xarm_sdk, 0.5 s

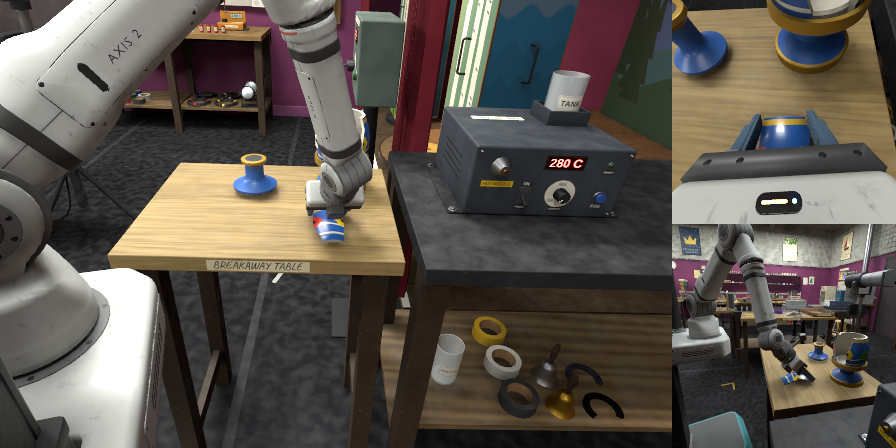R 403 -447 20, 69 -6 -72, -11 -99 -3, 64. Camera -360 -228 465, 82 -26 -52, -28 -96 4
arm.set_servo_cartesian([403.0, -446.6, 20.0, -177.7, -43.8, -8.0])
arm.set_gripper_position(494)

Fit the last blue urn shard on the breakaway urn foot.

arm.set_servo_cartesian([401.2, -444.2, 61.3, -179.0, -34.2, -6.7])
arm.set_gripper_position(477)
